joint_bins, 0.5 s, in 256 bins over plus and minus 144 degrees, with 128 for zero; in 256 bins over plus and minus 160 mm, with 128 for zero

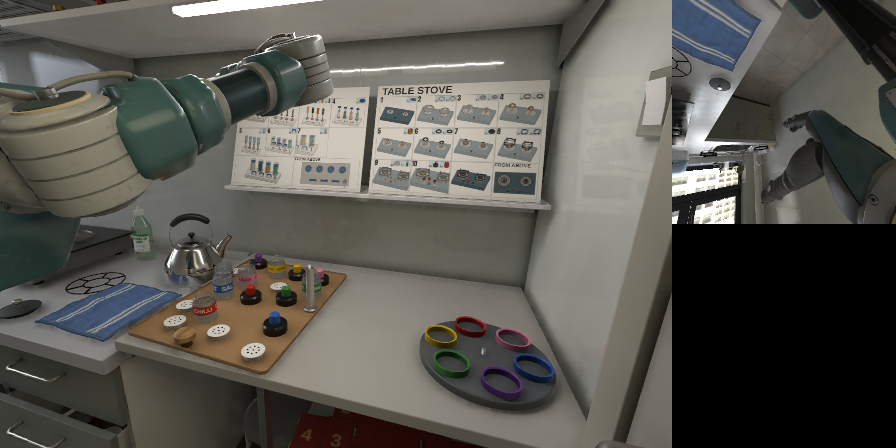R joints 112 20 -99 120 -35 29 -8, 289 236 1243, -10 99 -3, -51 -8 -86, 96, tips 15 -12 123, 23 106 124, 6 106 125, -10 40 67, -21 39 60. Torso joints 781. Base. Camera -174 -502 1303, 92 29 -27, 31 -95 0

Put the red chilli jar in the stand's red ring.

125 133 121 132 156 98 157 255 128 128 128 128 128 128 128 128 128 128 128 128 128 128 128 128 128 128 128
